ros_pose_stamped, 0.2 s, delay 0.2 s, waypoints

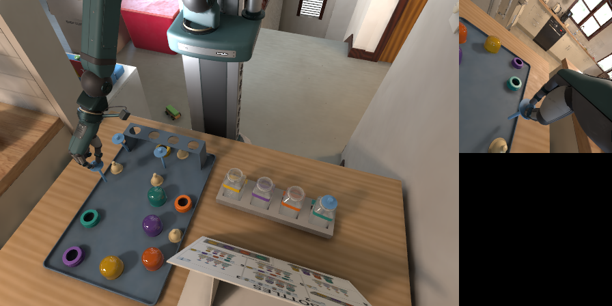R 611 -170 132, 3 -1 -100, 95 -32 4, 2, tips 15 35 124, 16 58 126, 6 44 68. Base. Camera 983 313 812, -59 -12 -80, -23 97 2
pose: {position: {x: 0.6114, y: -0.1700, z: 0.1318}, orientation: {x: 0.813, y: 0.583, z: 0.011, w: 0.014}}
gripper: {position: 0.0015}
thumb: {thumb_x: 0.0153, thumb_y: 0.0346, thumb_z: 0.1242}
index: {index_x: 0.0157, index_y: 0.0585, index_z: 0.1255}
middle: {middle_x: 0.0065, middle_y: 0.0439, middle_z: 0.0678}
base: {forward: 0.0000, left: 0.0000, turn_left: 0.000}

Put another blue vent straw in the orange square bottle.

pose: {position: {x: 0.6226, y: -0.0853, z: 0.1618}, orientation: {x: 0.768, y: 0.640, z: 0.011, w: 0.015}}
gripper: {position: 0.0004}
thumb: {thumb_x: 0.0159, thumb_y: 0.0452, thumb_z: 0.1204}
index: {index_x: 0.0177, index_y: 0.0486, index_z: 0.1217}
middle: {middle_x: 0.0065, middle_y: 0.0439, middle_z: 0.0631}
base: {forward: -0.0002, left: 0.0000, turn_left: 0.000}
